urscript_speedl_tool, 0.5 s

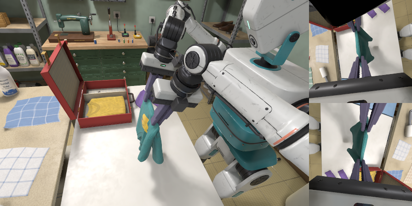R 2 380 495, -24 97 -6, -94 -25 -23, 7. L 33 377 372, -30 93 19, 94 26 23, 7. Base. Camera 681, 4 63 78, 100 -7 0

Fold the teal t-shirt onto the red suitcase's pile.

speedl(in_tool([0.000, 0.000, 0.000, 0.00, 0.00, 0.00]), a=5) # right
rq_move(241) # right
speedl(in_tool([0.000, 0.000, 0.000, 0.00, 0.00, 0.00]), a=5) # left
rq_move(240) # left
set_base([-0.005, 0.000, 0.001])
